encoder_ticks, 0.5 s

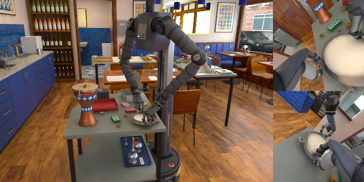R joints 13 11 -87 78 8 -21 7, 203 142 42, 4 16 -99, 19 97 17, 11, tips 15 33 124, 24 58 125, 6 59 125, -10 43 56, -22 42 51. L joints -25 55 -42 95 -45 -22 95, 241 325 40, 2 1 -100, -98 20 -1, 20, tips 15 -29 124, 24 -64 125, 6 -64 125, -10 -43 56, -22 -42 51. Torso joints 929. Base. Camera 921 1419 666, -45 -84 -30, -88 47 0
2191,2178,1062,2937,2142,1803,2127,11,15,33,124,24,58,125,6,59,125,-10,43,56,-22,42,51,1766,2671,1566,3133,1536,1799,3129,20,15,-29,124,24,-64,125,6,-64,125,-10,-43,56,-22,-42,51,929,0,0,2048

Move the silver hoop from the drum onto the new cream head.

2192,2188,1064,2974,2142,1776,2128,26,15,25,124,24,68,125,6,68,125,-10,41,59,-21,40,53,1760,2696,1564,3167,1560,1781,3119,34,15,-21,124,24,-72,125,6,-72,125,-10,-43,59,-21,-40,53,929,0,0,2048
